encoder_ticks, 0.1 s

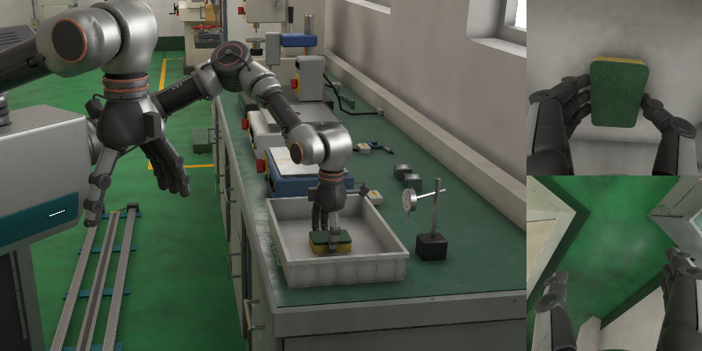R joints 128 1 -139 23 -34 110 105, 659 -123 363, 0 0 -100, 0 100 0, 126, tips 0 -75 145, 23 74 147, 0 74 147, -23 74 147. L joints -45 132 22 94 120 -61 156, 582 515 32, -1 0 -100, 72 -69 -1, 62, tips 0 42 145, 23 -37 147, 0 -38 147, -23 -38 147. Torso joints 532. Base. Camera 1303 -636 696, -59 73 -35, 78 63 0
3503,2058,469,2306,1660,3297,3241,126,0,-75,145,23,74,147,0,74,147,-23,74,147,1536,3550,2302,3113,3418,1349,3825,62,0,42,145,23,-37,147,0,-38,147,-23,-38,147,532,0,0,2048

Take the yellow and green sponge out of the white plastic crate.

3503,2058,469,2306,1660,3297,3241,126,0,-75,145,23,74,147,0,74,147,-23,74,147,1536,3550,2302,3113,3418,1349,3825,44,0,38,145,23,-33,147,0,-33,147,-23,-33,147,532,0,0,2048
